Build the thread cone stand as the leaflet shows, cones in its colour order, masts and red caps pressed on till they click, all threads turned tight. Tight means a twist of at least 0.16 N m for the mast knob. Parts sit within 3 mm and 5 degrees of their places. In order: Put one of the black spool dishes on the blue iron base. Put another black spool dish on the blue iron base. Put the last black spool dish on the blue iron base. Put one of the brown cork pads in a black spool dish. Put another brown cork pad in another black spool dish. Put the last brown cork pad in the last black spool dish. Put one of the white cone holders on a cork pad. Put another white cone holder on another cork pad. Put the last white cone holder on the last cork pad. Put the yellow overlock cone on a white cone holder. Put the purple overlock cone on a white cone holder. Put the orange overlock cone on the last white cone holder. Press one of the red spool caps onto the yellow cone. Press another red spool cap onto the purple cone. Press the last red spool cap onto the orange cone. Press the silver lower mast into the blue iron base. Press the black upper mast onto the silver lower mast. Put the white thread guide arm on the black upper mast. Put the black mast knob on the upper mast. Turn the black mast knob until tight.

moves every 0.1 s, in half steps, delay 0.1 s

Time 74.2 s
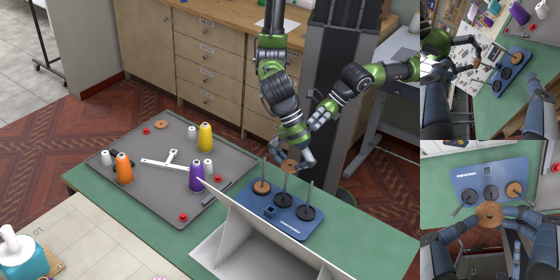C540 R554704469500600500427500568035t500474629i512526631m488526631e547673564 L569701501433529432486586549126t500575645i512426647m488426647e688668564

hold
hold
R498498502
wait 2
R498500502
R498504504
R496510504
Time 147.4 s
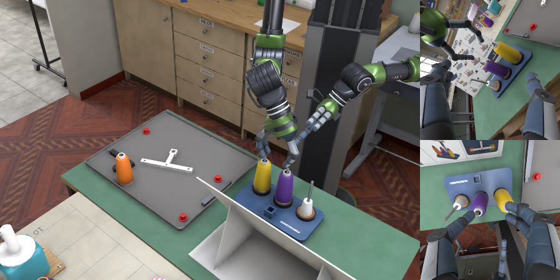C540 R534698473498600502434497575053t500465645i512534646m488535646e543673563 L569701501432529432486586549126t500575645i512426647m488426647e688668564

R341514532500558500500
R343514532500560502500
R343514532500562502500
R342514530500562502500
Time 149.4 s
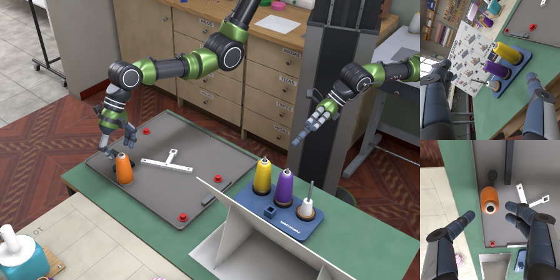C540 R430710493502600502560497580053t500465645i512534646m488535646e508661557 L568701501433529432486586549126t500575645i512426647m488426647e688668564

R502498502
hold
R502498500
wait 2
R504502500
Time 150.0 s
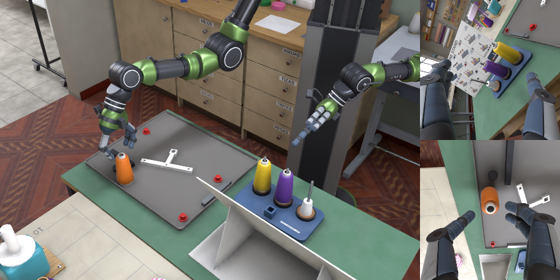C540 R430710493502600502560497580053t500465645i512534646m488535646e509661557 L568701501433529432486586549126t500575645i512426647m488426647e688668564

R502510502
R502522502
R502532502
R502538500
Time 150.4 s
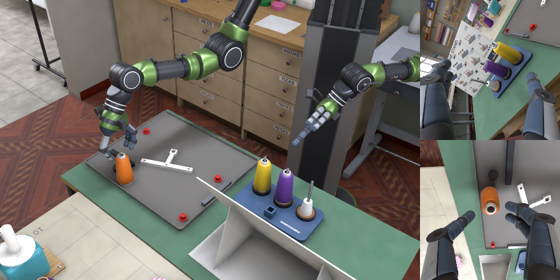C540 R430712493502600503560497580053t500465645i512534646m488535646e509661557 L568701501433529432486586549126t500575645i512426647m488426647e688668564

R502538500
R502532500
R502522502
R502512502
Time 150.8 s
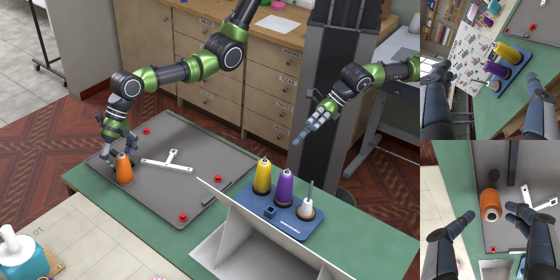C540 R430719493502600503560497580053t500465645i512534646m488535646e509661557 L568701501433529432486586549126t500575645i512426647m488426647e688668564

hold
hold
hold
R502496502500498500500t500504500i500496500m500496500
R502496502500496500500t500511500i500489500m500488500
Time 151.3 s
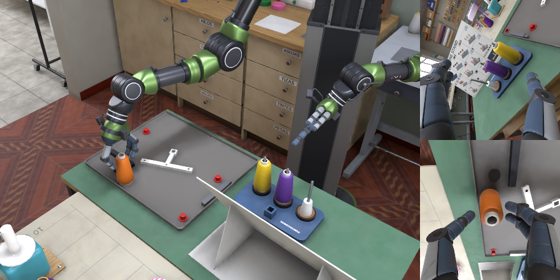C540 R430720493502600503560497580052t500465645i512534646m488534646e509662557 L568701501433529432486586549126t500575645i512426647m488426647e688668564

Rt500511500i500488500
Rt500510500i500489500m500489500
Rt500503499i500498499m500498499
Rt500511497i500493498m500493498
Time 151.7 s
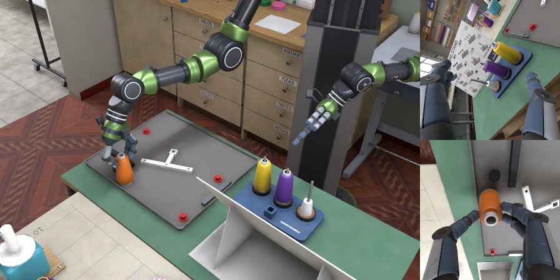C540 R430720493502600503559497581035t500473646i512525647m488525647e509661557 L568701501433529432486586549126t500575645i512426647m488426647e688668564

Rt500519493i500487496m500487496
R502496500t500519493i500485496m500486496
R502486500t500520493i500482495m500483495
R506472501500498502500
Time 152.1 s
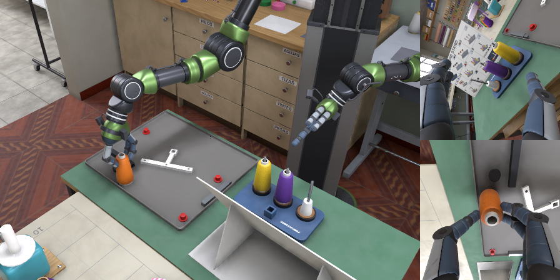C540 R430720493502600503559497581032t500476644i512526646m488525646e509661557 L568701501433529432486586549126t500575645i512426647m488426647e688668564

R518452498500494502500
R538440494500490500500
R574436482500478500500
R610444474500468500500
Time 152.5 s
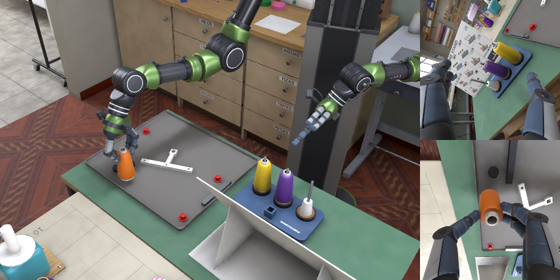C540 R437710491501600503552497585032t500476644i512525646m488525646e512663558 L568701501433529432486586549126t500575645i512426647m488426647e688668564

R639452466500458500500
R653456465500454500500
R659458464500452498500
R659458462500450498500
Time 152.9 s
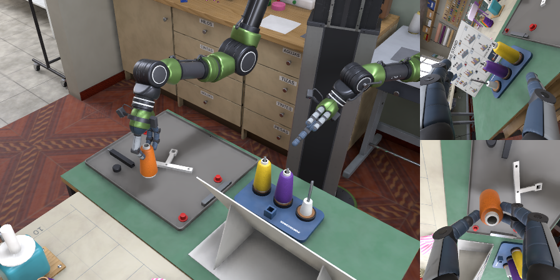C540 R461703485500600503529497596032t500476644i512525646m488525646e523668560 L569701501433529432486586549126t500575645i512426647m488426647e688668564

R659460462500450498500
R657460462502448498500
R659460462502448498500
R659458462502448498500
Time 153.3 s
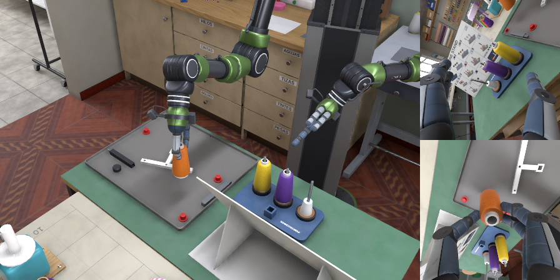C540 R486697478499600503501497600032t500476644i512525646m488525646e531671561 L568701501433529432486586549126t500575645i512426647m488426647e688668564

R659458462500448498500
R659458462500446498500
R659460462500446498500
R659460462500446498500
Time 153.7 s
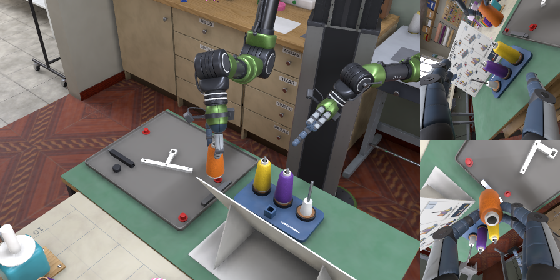C540 R509691472498600503475497597032t500476644i512525646m488525646e537671559 L569701501433529432486586549126t500575645i512426647m488426647e688668564

R659460462500448498500
R659458462500448498500
R659458462500450498500
R659458462500450498500
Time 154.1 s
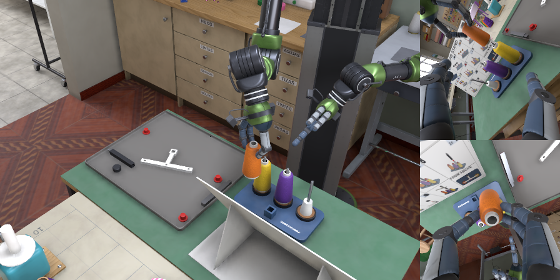C540 R537684465498600503445497583032t500476644i512525646m488525646e542670553 L569701501433529432486586549126t500575645i512426647m488426647e688668564

R659458462500452498500
R655462463500452498500
R637476469500458498500
R614492475500466498500
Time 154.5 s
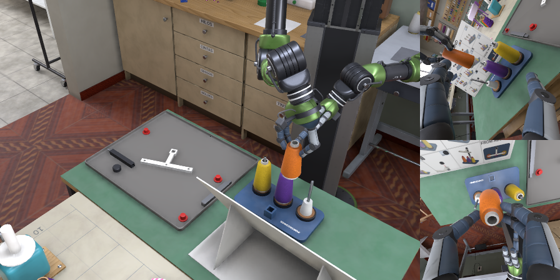C540 R562679458497600502425497566032t500476644i512525646m488525646e549666544 L569701501433528432486586549126t500575645i512426647m488426647e688668564

R575510486500478498500
R542518493
R516516498
R504508502500498500500
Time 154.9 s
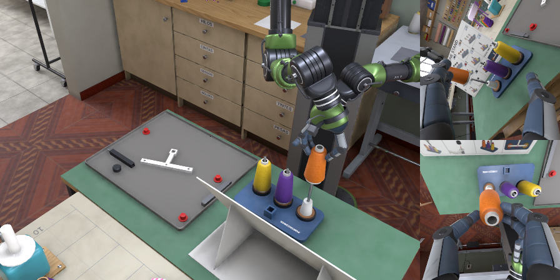C540 R569681456498600502420497561032t500476644i512525646m488525646e552665542 L569701501433528432486586549126t500575645i512426647m488426647e688668564

hold
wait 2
R498500502
R496502504
R494506505
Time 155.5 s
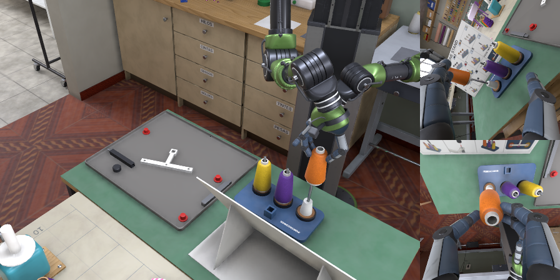C540 R569682456497600502420496560032t500476644i512525646m488525646e552665542 L569701501433529432486586549126t500575645i512426647m488426647e688668564

R495510507
R494520505
R496530504
R498548504
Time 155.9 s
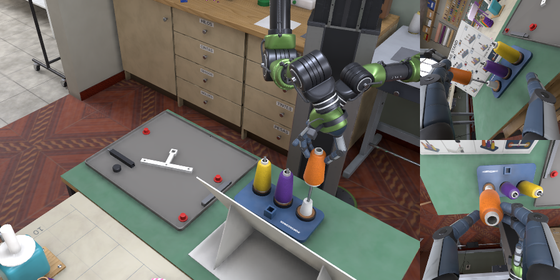C540 R568684457497600502420496560032t500476644i512525646m488525646e551666544 L569701501433529432486586549126t500575645i512426647m488426647e688668564

R500560504
R500574502
R500580502
R498586502
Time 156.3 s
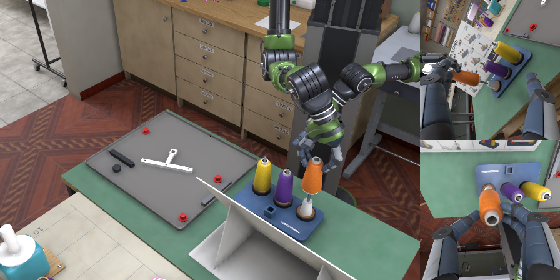C540 R568696457497600503420496560032t500476644i512525646m488525646e551667548 L569701501433529432486586549126t500575645i512426647m488426647e688668564

R498584502
R498580504
R500572504t500518494i500482494
R500554504
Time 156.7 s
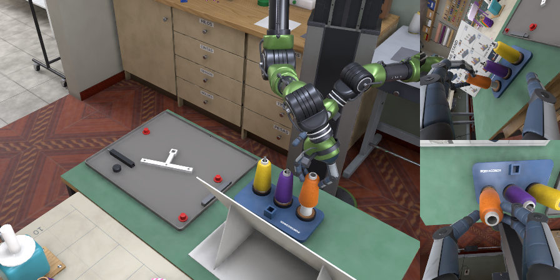C540 R568709457497600503420496560032t500476644i512525646m488525646e551669551 L569701501433529432486586549126t500575645i512426647m488426647e688668564

R500536502
R500518502
hold
hold
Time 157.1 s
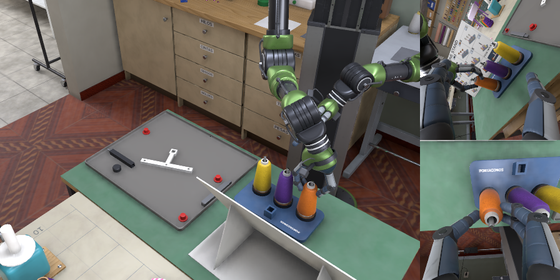C540 R568714457497600502420496560032t500476644i512525646m488525646e551669552 L569701501433529432486586549126t500575645i512426647m488426647e688668564

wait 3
R498500502
hold
hold
R498500504500498500500t500509498i500491498m500491498
R500500504500496500500t500501500i500499500m500499500
R500498502t500499500i500502500m500502500
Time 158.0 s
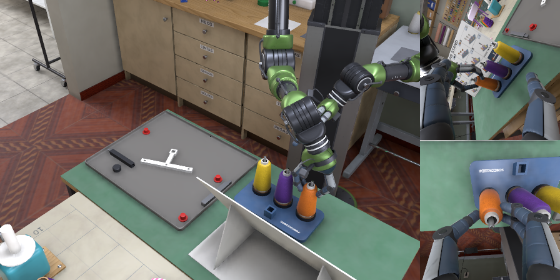C540 R568714457497600502420496560033t500475645i512525646m488525646e551669552 L569701501433528432486586549126t500575645i512426647m488426647e688668564

R500496502t500498500i500503500m500503500
R498482502t500497500i500504500m500504500
R498464502t500494500i500505500m500506500
R498434502t500494500
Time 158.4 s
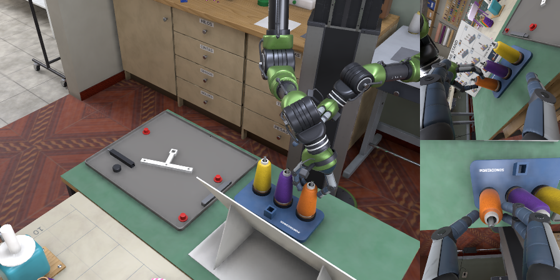C540 R568713457497600502419496559040t500472645i512529646m488529646e551669552 L569701501433529432486586549126t500575645i512426647m488426647e688668564

R493414507500502500500i500503500m500503500
R472416517500512500500
R443432533500526500500
R407462553502542500500
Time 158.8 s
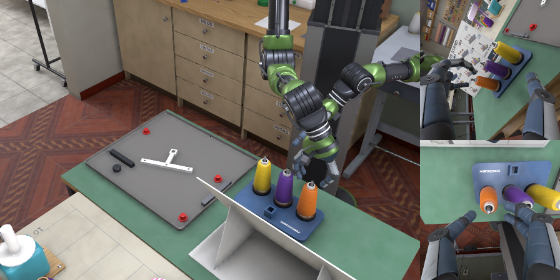C540 R566701458497600502421497561048t500467645i512532646m488532646e550669551 L569701501432528432486586549126t500575645i512426647m488426647e688668564

R381486570504556502500
R362502580504564502500
R356508583504570502500
R354510583504570502500
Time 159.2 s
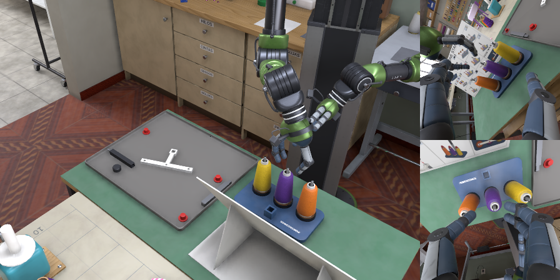C540 R544698471499600504448495585049t500467645i512532646m488532646e546673563 L569701501432529432486586549126t500575645i512426647m488426647e688668564

R356510583504572504500
R354510583504570504500
R356512583504570504500
R366524575504564504500
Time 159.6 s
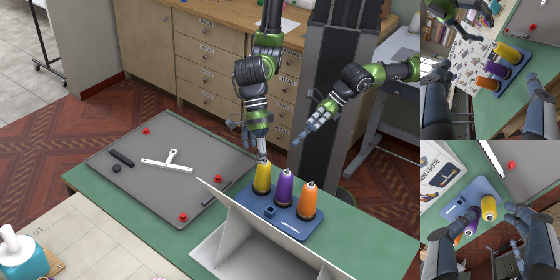C540 R520700484501600507485493599049t500467645i512532646m488532646e544675573 L569701501432529432486586549126t500575645i512426647m488426647e688668564

R385544567504554504500
R419580547502538504500
R453614529502522504500
R481640514
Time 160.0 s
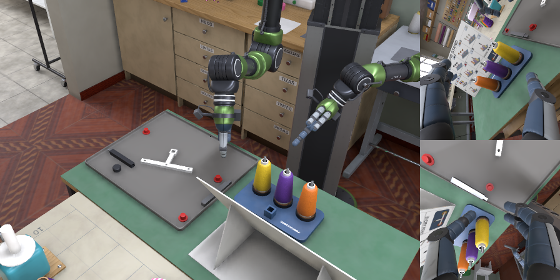C540 R506708493502600508509492599049t500467645i512532646m488532646e545676579 L569701501433529432486586549126t500575645i512426647m488426647e688668564

R495644507
R500618502
R502584502
R502546500
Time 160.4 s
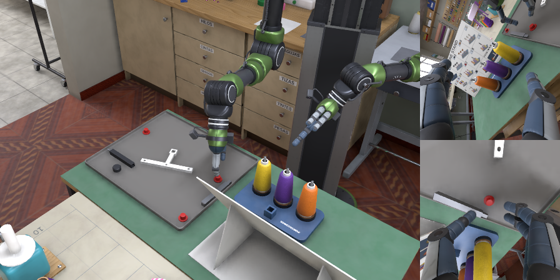C540 R504731494501600509512491599049t500467645i512532646m488532646e547676582 L569701501433529432486586549126t500575645i512426647m488426647e688668564

R502520502498500500500
hold
R500500502
hold
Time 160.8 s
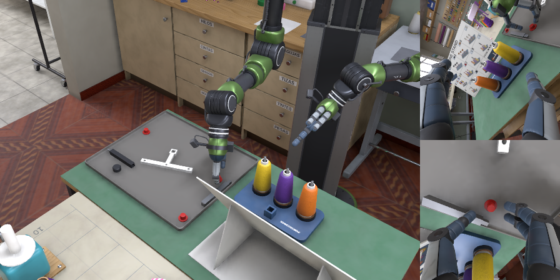C540 R504734494501600509512491599049t500467645i512532646m488532646e547676582 L569701501433529432486586549126t500575645i512426647m488426647e688668564

hold
R500504502t500507501i500492500m500492500
R500510502t500501500i500498500m500498500
R500518502t500509499i500493499m500493499
R498524502t500505500i500495500m500495500
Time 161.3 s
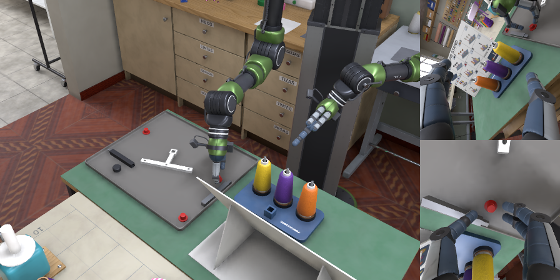C540 R504735494501600509512491599041t500470645i512528646m488528646e547676582 L569701501433529432486586549126t500575645i512426647m488426647e688668564

R498522502
R500518502t500503501i500496501m500496501
R500510502t500507498i500495499m500495499
Rt500502500i500498500m500498500
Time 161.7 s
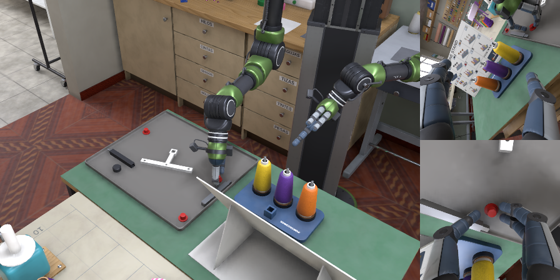C540 R504738494501600509512491599030t500476645i512523647m488523647e547676582 L569701501433529432486586549126t500575645i512426647m488426647e688668564

hold
R502500502
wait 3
R500498502500498500500t500504500i500496500m500496500
R500498502500496500500i500495500m500495500
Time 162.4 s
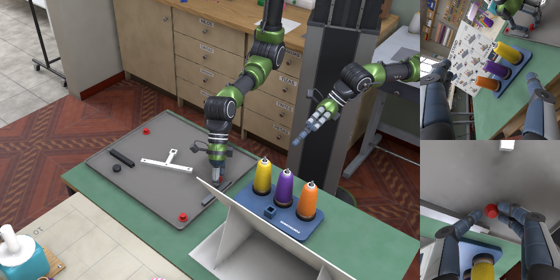C540 R504739494501600509512491599026t500478645i512521647m488521646e547676582 L569701501433529432486586549126t500575645i512426647m488426647e688668564

Rt500505500i500495500
Rt500505500i500495500m500495500
Rt500505500i500495500m500495500
Rt500505500i500495500m500495500
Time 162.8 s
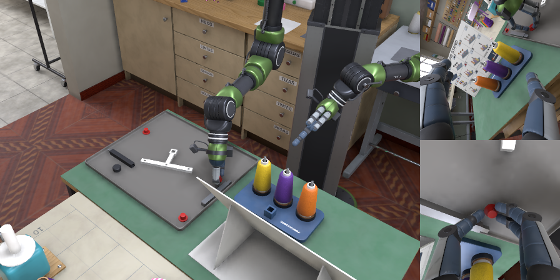C540 R504739494501600509510491599015t500483645i512516647m488516647e547676582 L569701501433529432486586549126t500575645i512426647m488426647e688668564

Rt500505500i500495500m500495500
R500496502t500503499i500498499m500498499
R500486502t500507496i500494497m500494497
R500472502t500512494i500491496m500491496
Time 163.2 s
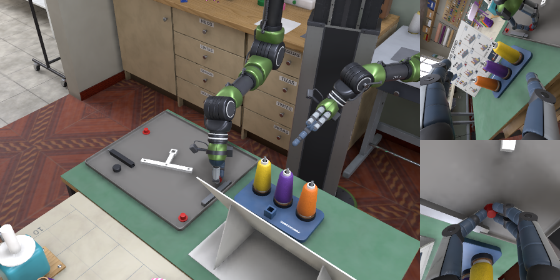C540 R504739494501600509510491599009t500487645i512513647m488513647e547676582 L569701501433529432486586549126t500575645i512426647m488426647e688668564

R500450502t500512494i500490496m500491496
R500428500
R502414502t500510496m500491497
R506406499500498500500
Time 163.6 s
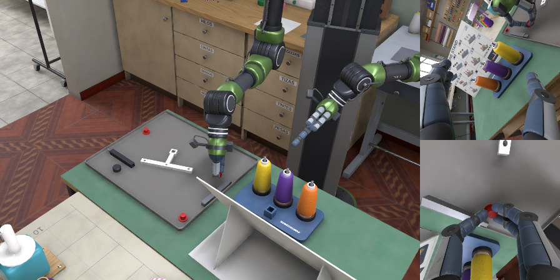C540 R504729494501600508510491599006t500489644i512512646m488512646e547676582 L569701501433529432486586549126t500575645i512426647m488426647e688668564

R523406493500492500500
R547408485500484500500
R579410473500474500500
R607412464500466500500
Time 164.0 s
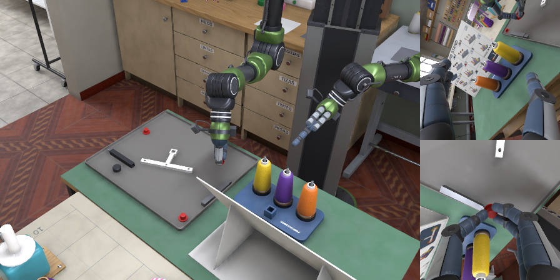C540 R508715492500600508505492600006t500489644i512511646m488512646e546676581 L569701501433529432486586549126t500575645i512426647m488426647e688668564

R626414456502460500500
R632418455502458500500
R620438458500460498500
R601462467500468498500
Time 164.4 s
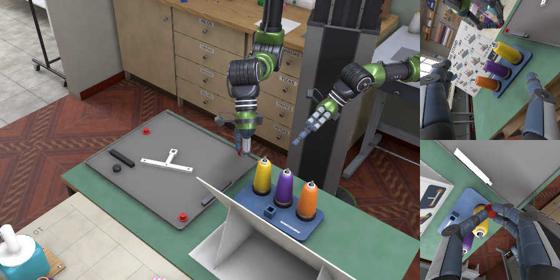C540 R527702485498600509483491598006t500489644i512511646m488512646e546675575 L569701501433529432486586549126t500575645i512426647m488426647e688668564

R568490478500478498500
R537508490
hold
R504508502500498498500
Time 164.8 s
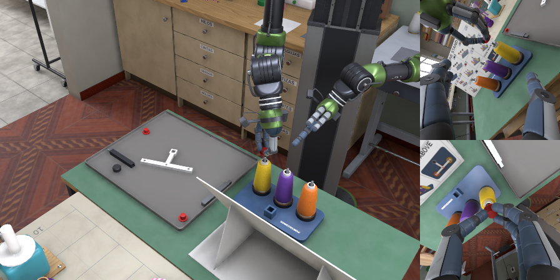C540 R538700481497600508471491595006t500489644i512511646m488512646e547675572 L569701501433529432486586549126t500575645i512426647m488426647e688668564

hold
hold
hold
hold
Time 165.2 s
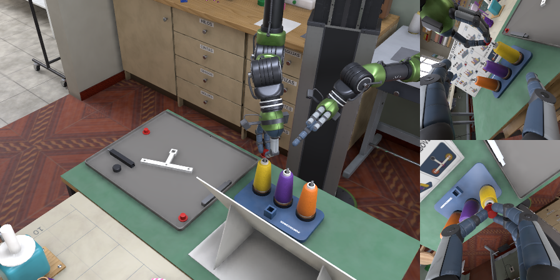C540 R539700481498600508471491595006t500489644i512511646m488512646e547675573 L569701501433529432486586549126t500575645i512426647m488426647e688668564

R500500502
R500502504498500500500m500490496
R500508504
R500514504
R500520502
R500524502
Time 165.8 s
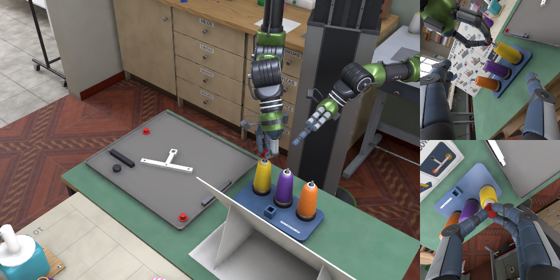C540 R539702481498600508471492595006t500489644i512511646m488511646e547675574 L569701501433528432486586549126t500575645i512426647m488426647e688668564

R500526504
R500526502
R500520502498500502500
R500516502
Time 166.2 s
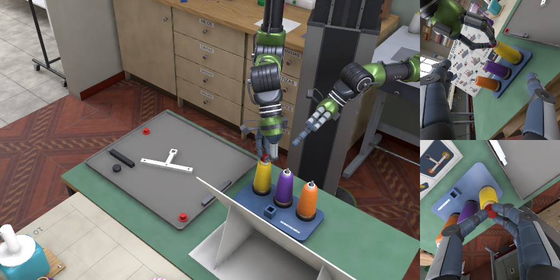C540 R538705481497600508471492595006t500489644i512512646m488512646e547675575 L569701501433528432486586549126t500575645i512426647m488426647e688668564

R502516502
hold
hold
R500514502t500511496m500491497
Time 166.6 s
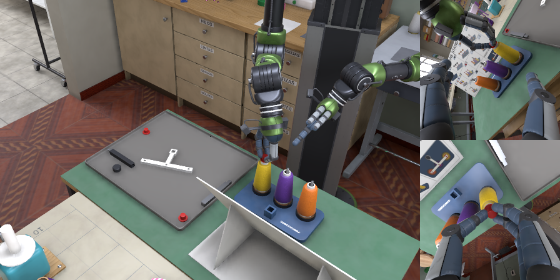C540 R539706481496600507471492595006t500489644i512512646m488512645e547675575 L569701502433528432486586549126t500575645i512426647m488426647e688668564

R500510502
R500504502
R500498502
R500496502
R500492502
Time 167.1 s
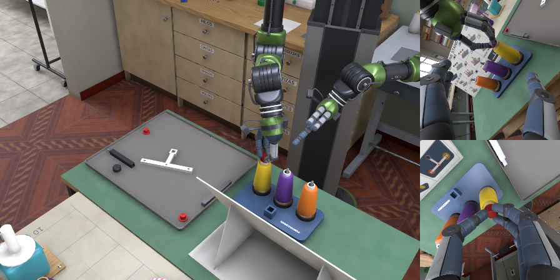C540 R538705481496600507471492595006t500489644i512512646m488512646e547675575 L569701501433529432486586549126t500575645i512426647m488426647e688668564

hold
hold
hold
R502494502500498500500t500508496i500493497m500493497
R502494502500496500500t500503499i500498499m500498499
